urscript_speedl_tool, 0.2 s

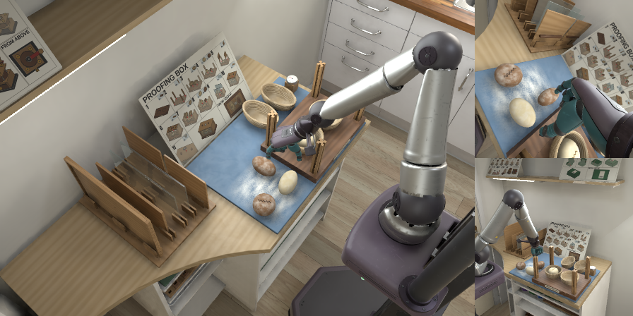R 139 1153 804, 11 99 2, -98 10 15, 57, tips 15 -2 124, 15 95 125, 6 44 75, -10 40 66, -21 39 60. Base. Camera 1283, -1 82 57, 100 1 0

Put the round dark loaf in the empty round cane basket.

speedl(in_tool([0.144, 0.062, 0.018, -0.06, 0.00, -0.41]), a=5)
rq_move(104)
set_thumb([0.000, 0.000, 0.000])
set_index([0.000, 0.000, 0.000])
set_middle([0.000, 0.000, 0.000])
set_ring([0.000, 0.000, 0.000])
set_little([0.000, 0.000, 0.000])
set_base([0.000, 0.000, 0.00])
